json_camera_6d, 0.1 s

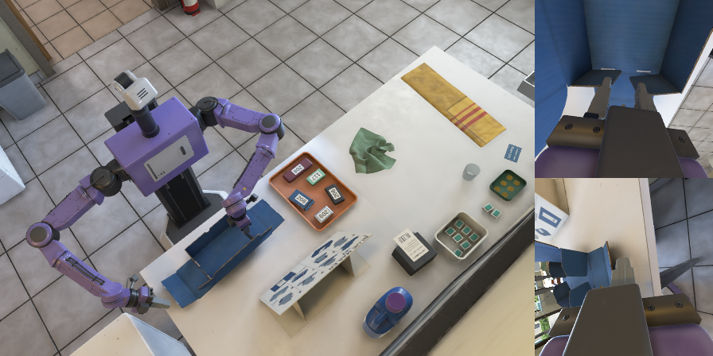R -388 485 1599, 80 31 51, -52 78 35, 0. L -99 197 1681, 10 50 86, -57 -68 46, 41. Base. Camera 1637, -8 -49 -87
{"right": {"position": [-0.388, 0.485, 1.599], "rotation": [0.289, 0.549, -0.784, -0.521, 0.778, 0.352], "gripper": 0.000}, "left": {"position": [-0.099, 0.197, 1.681], "rotation": [-0.815, 0.537, -0.218, -0.571, -0.679, 0.462], "gripper": 0.041}, "base": [0.000, 0.000, 0.000]}

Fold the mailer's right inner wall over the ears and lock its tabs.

{"right": {"position": [-0.377, 0.482, 1.615], "rotation": [0.303, 0.562, -0.769, -0.487, 0.785, 0.382], "gripper": 0.000}, "left": {"position": [-0.098, 0.202, 1.692], "rotation": [-0.816, 0.537, -0.216, -0.571, -0.687, 0.449], "gripper": 0.043}, "base": [0.000, 0.000, 0.000]}
